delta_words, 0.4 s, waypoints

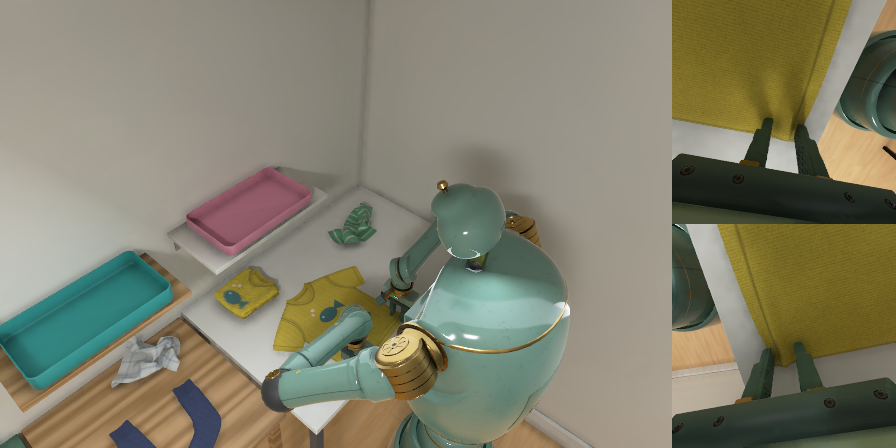R 211 1312 1022, 1 100 0, -79 1 61, 26. L 66 1312 836, 1 100 0, 79 -1 -61, 28. Base. Camera 2106, 1 67 74, 100 -1 0

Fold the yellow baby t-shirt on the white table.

R down 2 tipaway 0 close 3 L left 1 down 3 tipaway 0 close 4 B500500500
